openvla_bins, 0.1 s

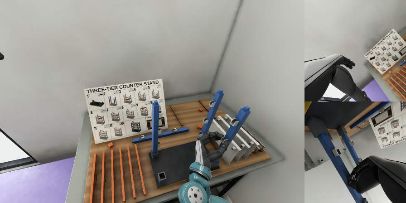R 261 142 461, 90 -44 6, -29 -49 82, 9, tips 20 35 123, 23 59 123, 7 58 122. L -313 -63 215, 0 79 61, 27 59 -76, 96, tips 15 12 123, 21 -106 124, 4 -106 125. Base. Head -16 38. Camera 1437, 0 -79 -61

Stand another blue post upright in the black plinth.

128 129 129 128 128 128 0 128 128 128 128 128 128 128 128 128 128 128 128 128 128 128 255 128 128 128 128 128 128 128 128 128 128 128 128 128 128
